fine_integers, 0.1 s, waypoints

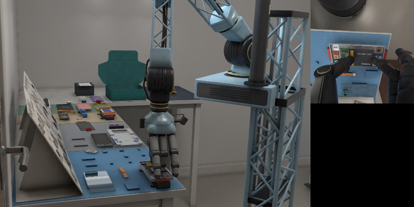R 148 544 865, 0 1 -100, -75 66 0, 44, tips 0 -34 176, 30 95 176, 0 33 178, -30 99 175. Base. Camera -505 1652 1336, 51 -84 -21, -85 -52 3
14794,54421,86474,-12957,28591,101,4363,0,-3352,17581,3034,9519,17584,0,3341,17828,-3035,9895,17505,0,0,0

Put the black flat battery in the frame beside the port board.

14719,54399,85254,-12962,28590,97,2907,0,-2443,17325,3034,9480,17602,0,1747,17412,-3034,9876,17516,-1,1,2
